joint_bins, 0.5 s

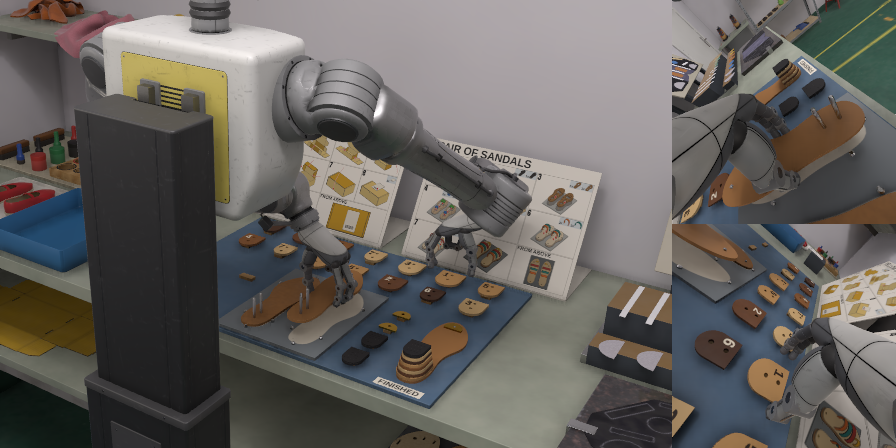R joints 43 34 -47 66 89 -64 -70, 658 -195 50, 0 0 -100, 1 100 0, 78, tips 11 4 134, 25 98 135, 6 98 135, -11 43 72. L joints 19 25 -67 121 34 -67 -12, 342 -51 75, 0 1 -100, 0 100 1, 58, tips 12 -13 134, 26 -85 136, 7 -89 135, -11 -47 60. Torso joints 912. Base. Camera -1089 -947 989, 78 48 -41, 53 -85 3

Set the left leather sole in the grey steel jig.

128 128 128 128 128 128 128 191 128 128 128 128 128 128 128 128 128 128 128 128 126 124 125 117 126 136 124 106 127 128 128 128 128 128 128 128 128 128 128 128 128 128 128 128
